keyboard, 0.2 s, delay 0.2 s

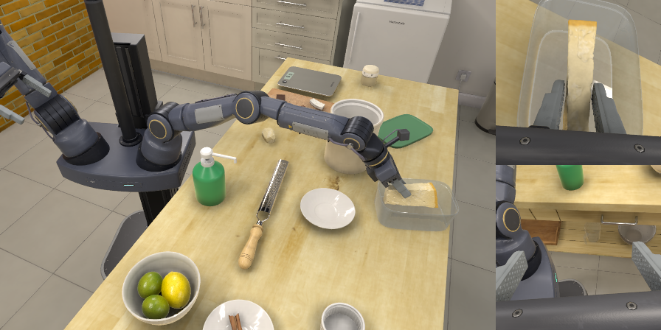R -569 535 841, 79 61 -12, -21 7 -98, 110. L 424 739 725, 67 72 -18, -10 -16 -98, 28. Camera 823, 0 67 75, 100 1 0

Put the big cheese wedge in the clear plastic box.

L> f9 j1 x6
